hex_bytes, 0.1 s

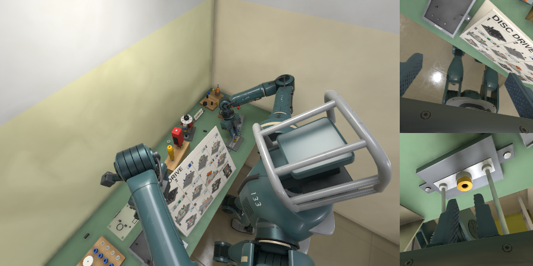R 190 891 649, 33 87 -37, 74 0 68, 21. L -124 526 170, 0 100 0, 23 0 97, 110. Base. Camera 958, -1 80 60, 100 1 0

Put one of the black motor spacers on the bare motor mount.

88B7C978A8B6802942CE3800800800800800800000800800800
